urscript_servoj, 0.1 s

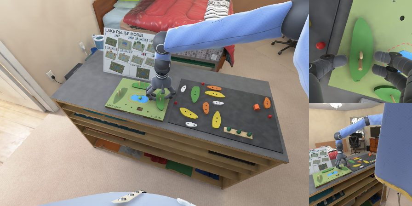R joints 96 11 -111 100 -68 0 76, 702 92 47, 4 1 -100, -22 98 0, 50, tips 0 -38 165, 15 34 161, -15 35 162. Torso joints 766. Base. Camera 133 12 715, 61 13 -78, 20 -98 0
servoj([1.6792, 0.1910, -1.9438, 1.7461, -1.1932, 0.0011, 1.3217])
rq_move(172)
set_thumb([0.000, -0.038, 0.165])
set_index([0.015, 0.034, 0.161])
set_middle([-0.015, 0.035, 0.162])
set_torso([0.766])
set_base([0.000, 0.000, 0.0000])

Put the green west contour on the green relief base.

servoj([1.7115, 0.2341, -1.9217, 1.7578, -1.2217, 0.0425, 1.3263])
rq_move(170)
set_thumb([0.000, -0.037, 0.162])
set_index([0.015, 0.036, 0.163])
set_middle([-0.015, 0.037, 0.163])
set_base([0.000, 0.000, -0.0001])
